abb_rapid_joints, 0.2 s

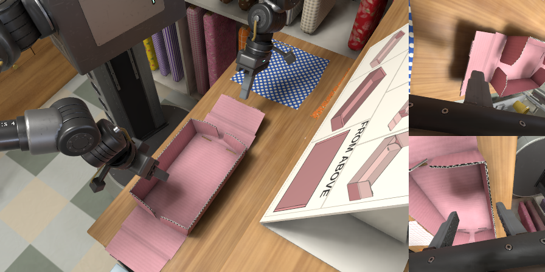R joints 108 42 -116 125 -50 5 64, 442 -182 90, 2 36 -93, -95 -29 -13, 65. L joints 112 40 -128 135 -32 -11 -167, 415 144 89, 14 -48 -87, 28 -82 50, 0. Torso joints 626. Base. Camera 908 -316 887, -48 30 -83, 63 78 -8
T_ROB_R: MoveAbsJ [107.6,42.2,-115.8,125.0,-50.4,5.3,63.6], vmax, fine, tool0;
T_ROB_R: g_MoveTo 65.4;
T_ROB_L: MoveAbsJ [112.2,40.0,-128.2,135.2,-32.3,-10.9,-166.7], vmax, fine, tool0;
T_ROB_L: g_MoveTo 0.0;
Set_torso [626.3];
Set_base [0.0,0.0,0.0];

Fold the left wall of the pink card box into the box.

T_ROB_R: MoveAbsJ [109.3,30.7,-116.5,118.5,-56.0,7.3,69.5], vmax, fine, tool0;
T_ROB_R: g_MoveTo 74.5;
T_ROB_L: MoveAbsJ [110.4,41.9,-125.6,135.8,-35.8,-11.1,-162.2], vmax, fine, tool0;
